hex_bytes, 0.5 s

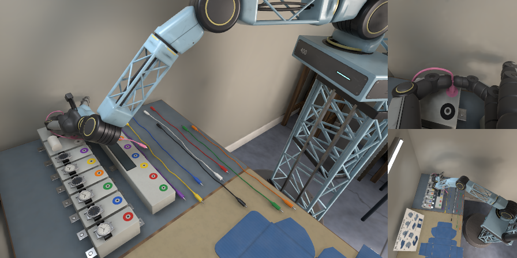R -438 521 693, -75 30 60, 63 3 78, 0, tips 0 -12 156, 30 107 171, 0 10 158, -30 99 175. Base. Camera 612, 6 61 79, 100 -9 0

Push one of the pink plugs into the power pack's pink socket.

8897EB80580480381BFFF80074E86180083A7D28008DB8AC8008957B3800800800
